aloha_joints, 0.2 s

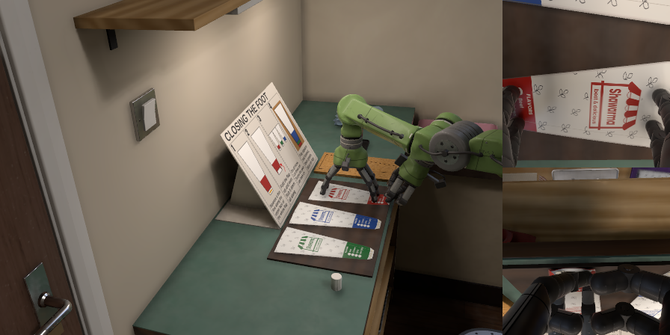R joints -29 -10 9 124 127 117 75, 452 -64 802, 50 0 -87, 0 100 0, 0, tips 0 0 147, 18 11 108, -18 11 108, -18 -11 108. L joints -30 30 39 30 139 121 -13, 567 -83 800, 0 0 -100, 100 -3 0, 126, tips 19 74 147, 18 -75 147, -18 -75 147, -18 74 147. Torso joints 634. Base. Camera 348 1211 1572, 33 -82 -46, -94 -34 -6
[-0.524, 0.517, 0.676, 0.516, 2.420, 2.104, -0.226, 1.00, 0.019, 0.074, 0.147, 0.018, -0.075, 0.147, -0.018, -0.075, 0.147, -0.018, 0.074, 0.147, -0.499, -0.183, 0.161, 2.159, 2.215, 2.044, 1.304, 0.00, 0.000, 0.000, 0.147, 0.018, 0.011, 0.108, -0.018, 0.011, 0.108, -0.018, -0.011, 0.108, 0.634, 0.000, 0.000, 0.000]

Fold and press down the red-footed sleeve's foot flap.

[-0.526, 0.505, 0.674, 0.527, 2.424, 2.090, -0.215, 0.94, 0.019, 0.074, 0.146, 0.018, -0.070, 0.148, -0.018, -0.070, 0.148, -0.018, 0.074, 0.147, -0.497, -0.185, 0.152, 2.155, 2.228, 2.022, 1.319, 0.00, 0.000, 0.000, 0.147, 0.018, 0.011, 0.108, -0.018, 0.011, 0.108, -0.018, -0.011, 0.108, 0.634, 0.000, 0.000, 0.000]
